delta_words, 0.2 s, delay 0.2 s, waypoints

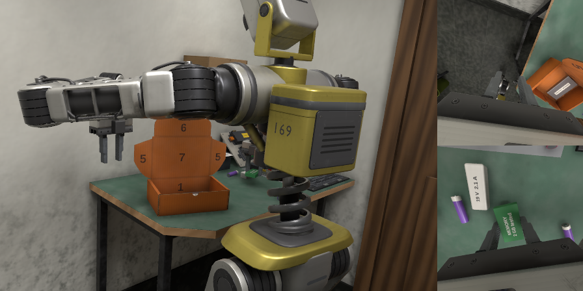R 176 404 1415, -1 100 1, 89 1 -46, 43. L -286 280 1011, 2 100 0, 67 -1 75, 36. Base. Camera 1257, 2 21 98, 100 -8 0

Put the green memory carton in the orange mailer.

R left 7 up 56 near 49 ccw 6 close 2 L right 0 tipaway 0 B500500500
